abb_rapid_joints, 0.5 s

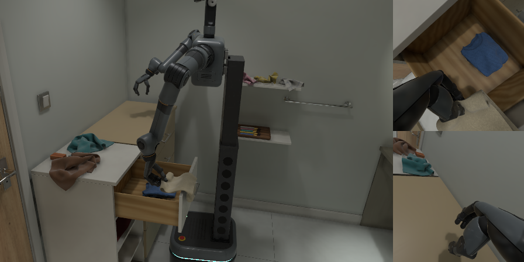R joints 51 92 -85 126 37 -30 58, 500 -269 1143, -5 -1 -100, 94 34 -5, 41, tips 17 18 124, 26 76 125, 6 76 125, -15 76 121. L joints 34 85 -102 100 74 -33 26, 213 481 920, -75 6 -66, -66 6 75, 3, tips 12 -30 124, 24 -47 124, 6 -51 126, -13 -48 121. Torso joints 941. Base. Camera -30 1776 1735, 6 -92 -38, -99 -9 5
T_ROB_R: MoveAbsJ [50.7,92.1,-85.4,126.2,37.3,-30.4,57.8], vmax, fine, tool0;
T_ROB_R: g_MoveTo 41.3;
T_ROB_R: Set_thumb [17.0,17.8,123.5];
T_ROB_R: Set_index [26.2,75.6,124.5];
T_ROB_R: Set_middle [5.6,75.6,124.6];
T_ROB_R: Set_ring [-15.2,76.0,120.8];
T_ROB_L: MoveAbsJ [33.9,84.9,-102.2,100.0,74.0,-33.0,26.3], vmax, fine, tool0;
T_ROB_L: g_MoveTo 2.6;
T_ROB_L: Set_thumb [12.2,-30.2,123.9];
T_ROB_L: Set_index [23.5,-47.5,123.6];
T_ROB_L: Set_middle [5.6,-51.0,126.4];
T_ROB_L: Set_ring [-12.7,-47.9,120.6];
Set_torso [941.5];
Set_base [0.0,0.0,0.0];

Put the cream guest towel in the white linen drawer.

T_ROB_R: g_MoveTo 41.0;
T_ROB_R: Set_thumb [17.1,17.7,123.5];
T_ROB_R: Set_index [26.3,75.2,124.5];
T_ROB_R: Set_ring [-15.4,76.0,120.7];
T_ROB_L: MoveAbsJ [32.3,79.9,-101.4,94.2,73.4,-29.9,26.7], vmax, fine, tool0;
T_ROB_L: g_MoveTo 0.4;
T_ROB_L: Set_thumb [19.4,-54.2,116.1];
T_ROB_L: Set_index [22.8,-39.3,119.7];
T_ROB_L: Set_middle [5.6,-41.4,121.7];
T_ROB_L: Set_ring [-13.1,-47.0,121.3];
Set_base [0.1,0.0,0.0];
